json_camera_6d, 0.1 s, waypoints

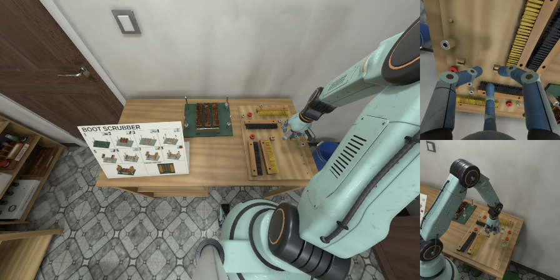R 398 -28 716, 0 44 90, -95 -27 13, 34, tips 0 -25 147, 22 12 146, -22 13 146. Base. Head 0 62. Camera 741, 0 -47 -88
{"arm": {"position": [0.398, -0.028, 0.716], "rotation": [-0.298, 0.855, -0.425, -0.955, -0.267, 0.131], "gripper": 0.034, "thumb": [0.000, -0.025, 0.147], "index": [0.022, 0.012, 0.146], "middle": [-0.022, 0.013, 0.146]}, "base": [0.000, 0.000, 0.000], "head": [0.001, 1.082]}

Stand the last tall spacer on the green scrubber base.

{"arm": {"position": [0.504, 0.001, 0.728], "rotation": [-0.672, 0.666, -0.324, -0.740, -0.597, 0.308], "gripper": 0.034, "thumb": [0.000, -0.025, 0.146], "index": [0.022, 0.012, 0.146], "middle": [-0.022, 0.012, 0.147]}, "base": [0.000, 0.000, 0.000], "head": [-0.002, 1.077]}
